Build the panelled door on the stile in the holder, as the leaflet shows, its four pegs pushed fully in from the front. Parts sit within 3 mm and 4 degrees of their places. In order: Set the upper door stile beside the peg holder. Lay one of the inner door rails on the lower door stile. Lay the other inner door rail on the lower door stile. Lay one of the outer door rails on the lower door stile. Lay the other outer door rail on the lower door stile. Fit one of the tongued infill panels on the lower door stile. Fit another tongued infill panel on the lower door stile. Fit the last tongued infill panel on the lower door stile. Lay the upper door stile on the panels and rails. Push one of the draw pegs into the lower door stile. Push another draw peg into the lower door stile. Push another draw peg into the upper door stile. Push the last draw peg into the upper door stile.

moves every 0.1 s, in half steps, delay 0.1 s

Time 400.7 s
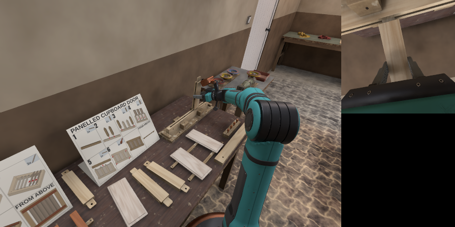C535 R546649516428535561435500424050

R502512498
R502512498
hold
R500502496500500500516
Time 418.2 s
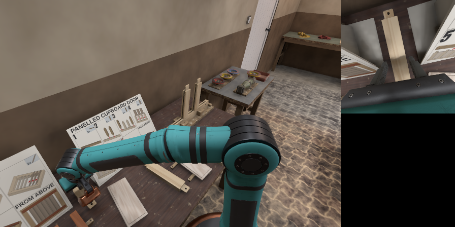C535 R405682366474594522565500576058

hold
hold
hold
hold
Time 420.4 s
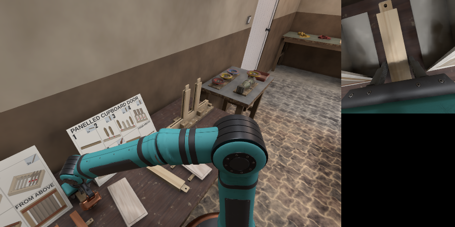C535 R404692367474594522565500576058

hold
R502498500500500500480
hold
hold
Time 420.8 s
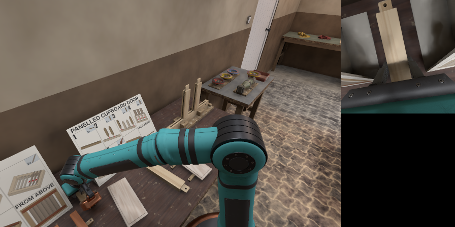C535 R404692367474594522565500576050

R502498500
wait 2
R502484500
R504466498
R514440490
R530418476
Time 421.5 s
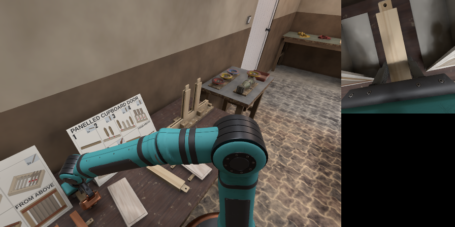C535 R404689367474594522565500576050

R559410453
R583410431
R607418413498498504500
R623424407496498508500
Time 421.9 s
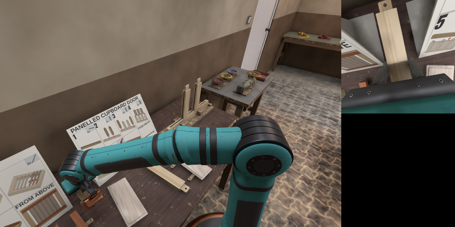C535 R412678360474594522565500576050

R639428424490502512500
R653430450486510516500
R660434490480524518500
R662438526476538520500
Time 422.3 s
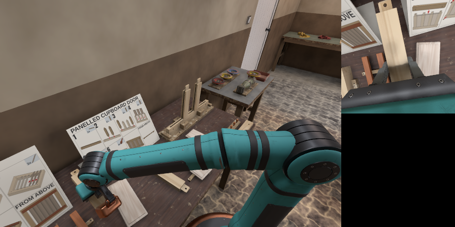C535 R432667349469593519566507575050

R657444560472552522500
R651450584470560522500
R641454602470566522500
R635458610472570522500
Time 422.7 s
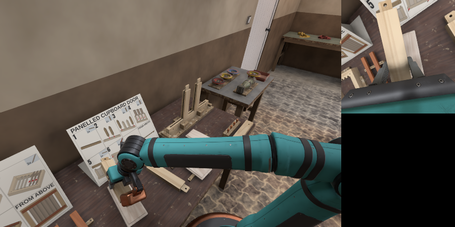C535 R455659357462592514581525553050

R625460614474572522500
R619464613474572520500
R613464613476572520500
R611466613478572522500
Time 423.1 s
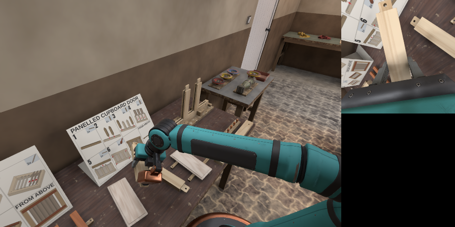C535 R476652376457589515590542512050

R609466611480572522500
R609466611480570522500
R609466611480570522500
R609466613480570524500
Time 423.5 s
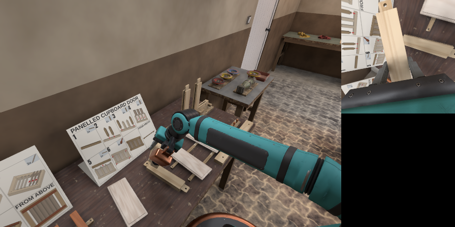C535 R490648391453586520584550479050

R609466613482570524500
R609466613482568524500
R611466615482566526500
R613466617482566526500
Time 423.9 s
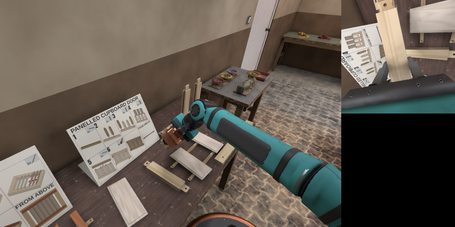C535 R506643407451583527564556447050

R617464621482566528500
R621464625484566530500
R626462630484566532500
R628462634484564534500
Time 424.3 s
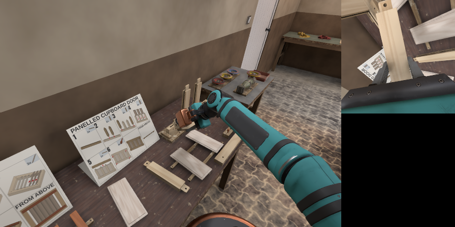C535 R523638425449578536533556424050

R632460636486562536500
R632460636486558538500
R632460636488554538500
R630460638488550540500
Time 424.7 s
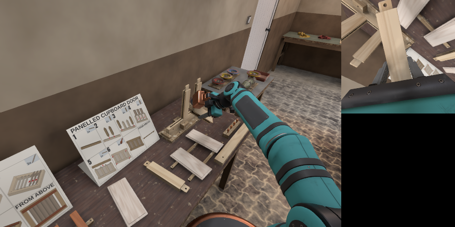C535 R542633445448572546497552415050

R626462642490546540500
R622462645491542542500
R612468653491538544500
R602472659491534544500
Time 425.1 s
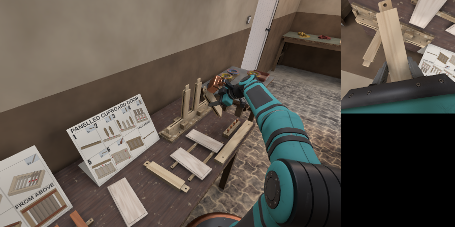C535 R560627465445564554467543416050

R586480667491528546500
R568486673491524546500
R544494677491518546500
R522502678491514546500
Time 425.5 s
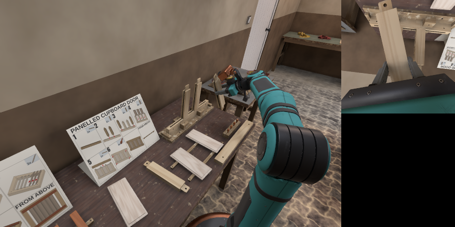C535 R573624491440553559446528420050

R500508672489510552500
R484514666487510556500
R474524656491508546500
R470530646496506530500
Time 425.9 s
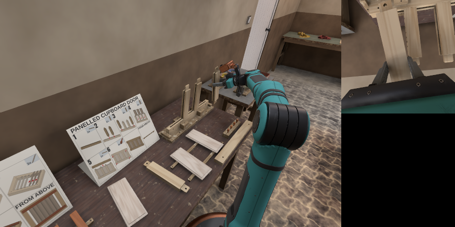C535 R574625517431540560437507423050

R468538628
R471542606
R475542574
R479536544
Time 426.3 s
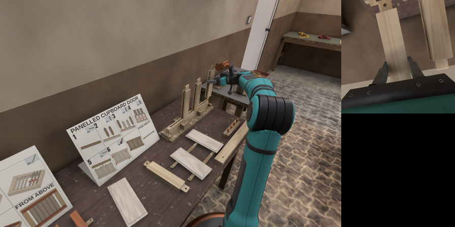C535 R570631536429534561435500424050

R488522520
R494510506
hold
hold
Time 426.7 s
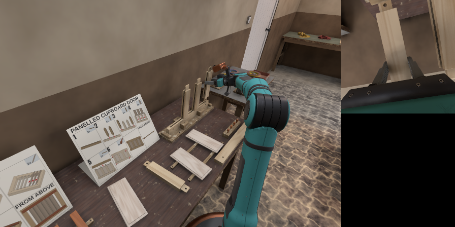C535 R567635540429534561435501424050

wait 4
R500496496
R498496494
hold
hold
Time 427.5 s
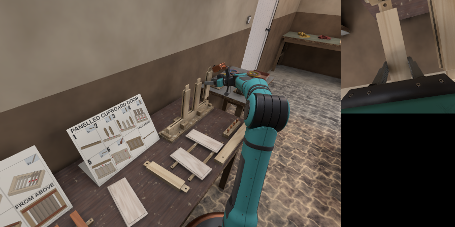C535 R567636540429534561435500424050

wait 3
R500500496
R500504496
R500510496500500502500
R500512496
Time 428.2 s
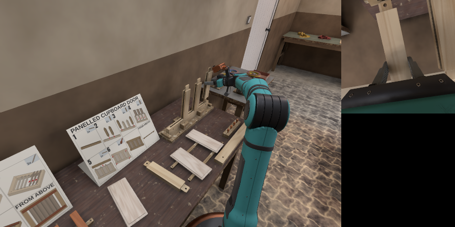C535 R567636540429534561435500424050

R500512496
R500512496
R500512496
R500514498
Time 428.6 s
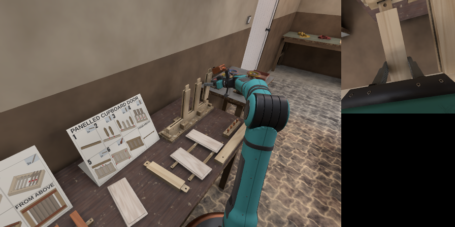C535 R567639540428534561435500424050

R500514498500500500500
R500514498
R500512498
R500512498
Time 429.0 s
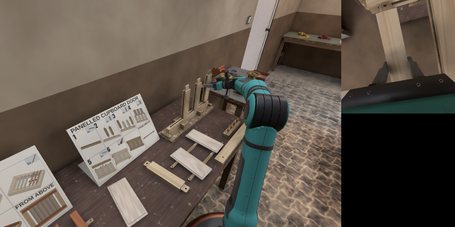C535 R567641540428534561435500424050

R500512496
R500512496
R500512496
R500512498
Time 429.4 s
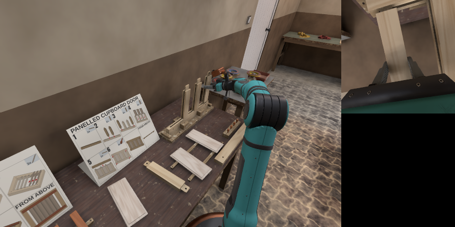C535 R567644540428534561435500424050

R500510498
hold
R500502496500500500516
hold
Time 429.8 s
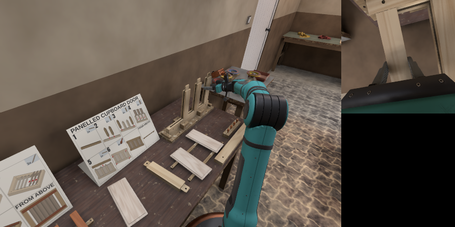C535 R567645540428534561435500424050

hold
hold
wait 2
R512494488
R522492478
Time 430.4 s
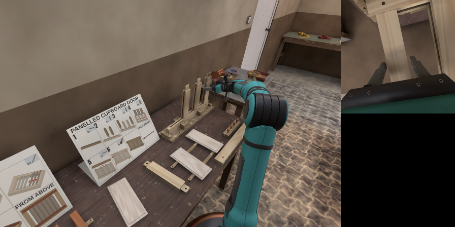C535 R567646540428534561435500424066

R531490458
R529492440
R507498412
R481506388498500498500
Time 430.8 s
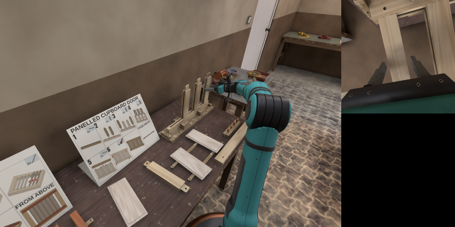C535 R571645535429534561435500424066

R458514365490498488500
R442522351482496478500
R432528343478496472500
R426532341476496470500
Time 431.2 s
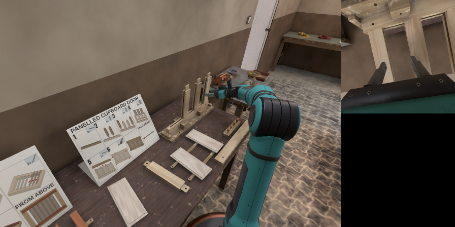C535 R565648515430541559436500423066

R424532337478496472500
R420532337478496474500
R420530335480498474500
R418530335480498476500
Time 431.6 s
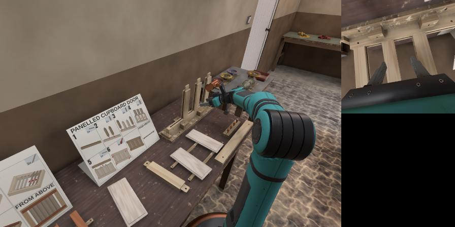C535 R555652494436555553437501423066

R418530335480498476500
R418530335480496476500
R418530335480496476500
R418528335480496476500
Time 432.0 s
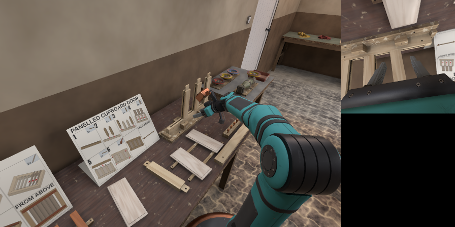C535 R542657470443568546438501422066

R418528333482498478500
R418528333482498478500
R418528333482498478500
R420528335480496476500
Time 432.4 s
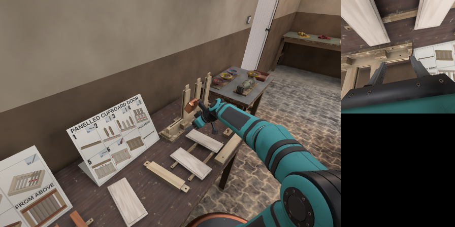C535 R529662445452579539439501421066

R422530339478496476500
R426530345478496474500
R430530353476496472500
R434532357474496470500
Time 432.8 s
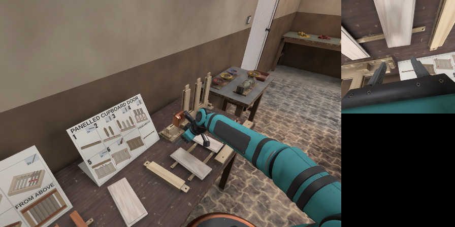C535 R517667421462588530440501420066

R434536365476496474500
R434542369
R437550385
R445556405
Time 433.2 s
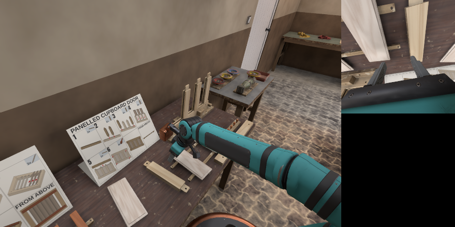C535 R507672400475595519441501419066

R457554435496500500500
R472548462
R484534482498500500500
hold
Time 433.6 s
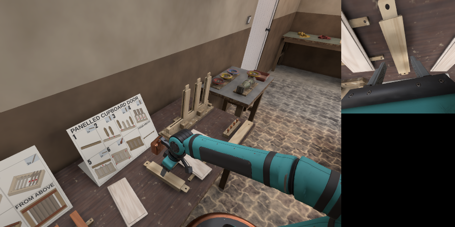C535 R500680388476596518441500419066

R498508498
hold
hold
hold
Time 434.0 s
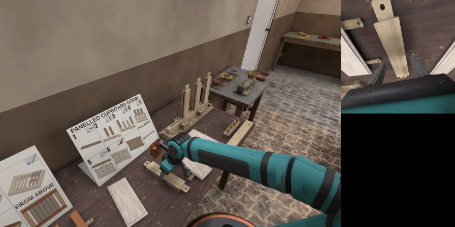C535 R499683387477596517441500419066

hold
hold
R502498500
R502500502
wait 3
R500508500
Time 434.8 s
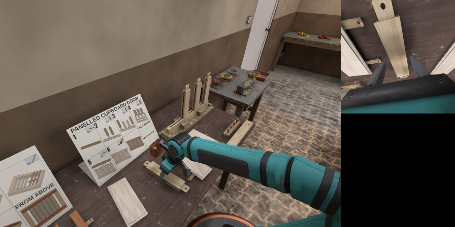C535 R499684388477596517441500419066

R498518500
R496534502
R496544502
R496542502
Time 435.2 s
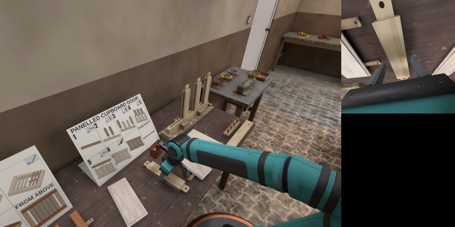C535 R498687388477596517441500419066

R498534502
R498520502
hold
hold
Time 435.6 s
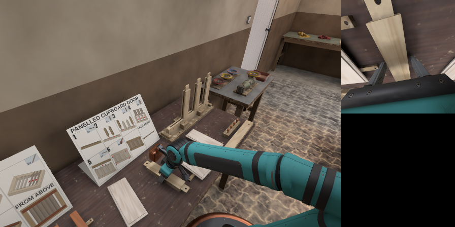C535 R498692388477596517441500419066

hold
R502498498500500500472
hold
R500500500
R500500500
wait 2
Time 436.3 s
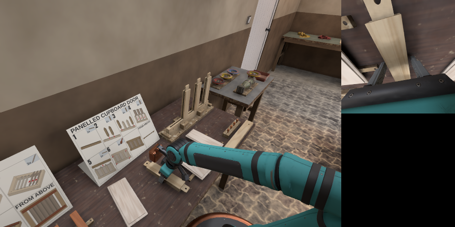C535 R498692388477596517441500419066

hold
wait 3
R502482498
R502466500
R504440512
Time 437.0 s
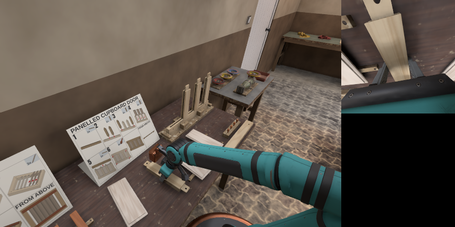C535 R498692388477596517441500419050

R508422530502500502500
R509412560510500512500
R511412584520500524500
R509414606533502544500
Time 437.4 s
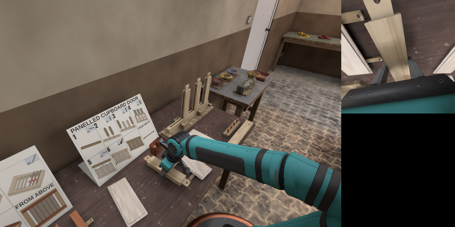C535 R498683392475595518441500419050

R507416616545504559500
R509420618549504563500
R513426614549506559500
R515432608543506551500
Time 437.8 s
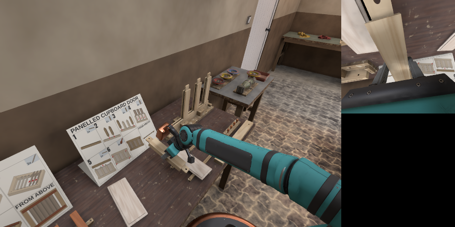C535 R499669410450579536441499419050

R517438602539506544500
R517440600535504542500
R515442598535504542500
R515442598535504542500
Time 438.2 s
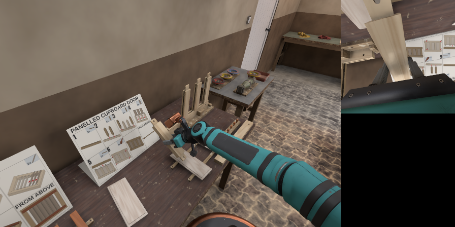C535 R501660425434556550440501420050

R517438600535504544500
R519432604537504548500
R521426610541504552500
R521420618547506559500
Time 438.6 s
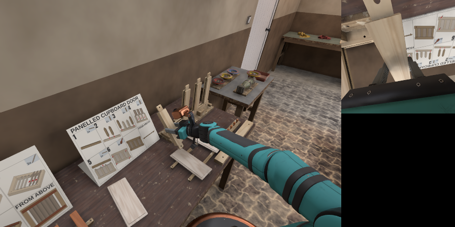C535 R502652438426534558439501421050

R525418620551506565500
R523428602551506565500
R521446580547506559500
R513472566535506544500
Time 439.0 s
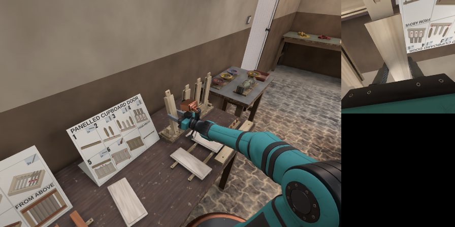C535 R505640457423491563437500422050

R503496560
R495514550
R490522534
R492516516502500502500
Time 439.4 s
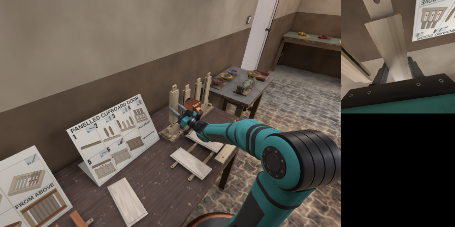C535 R506639466427472562435500424050

hold
hold
hold
hold
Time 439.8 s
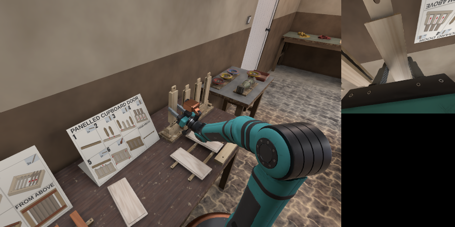C535 R505641468427471562435500424050

hold
hold
R498496496
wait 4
R500500498
R500504496
R500508496
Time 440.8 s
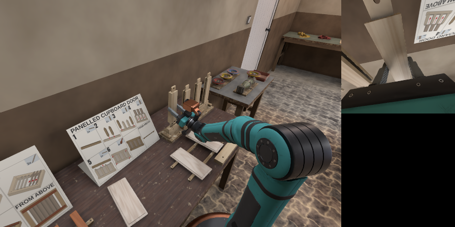C535 R505641468427471562435500424050

R500510496
R502512498
R502512498
R502514498
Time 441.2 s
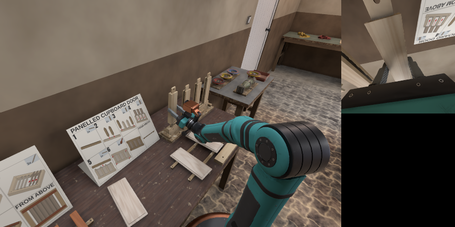C535 R505643468427471562435500424050

R500514498
R500514496
R500512498
R500512496
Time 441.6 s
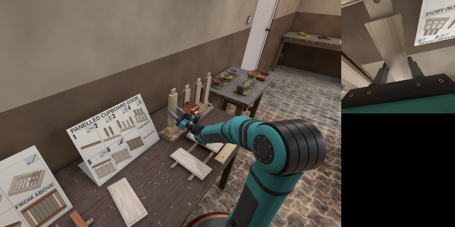C535 R505645468427471562435500424050

R500512498
R500514498
R500514498
R500514498
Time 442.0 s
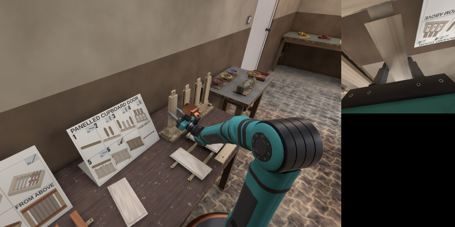C535 R505648468427471562435500424050

R500514498
R500512498
R500512496
hold
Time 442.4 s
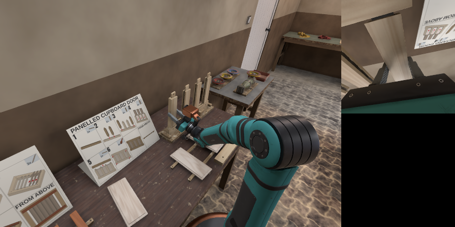C535 R505650468427471562435500424050

R500504496500500500516
hold
R500500498
hold
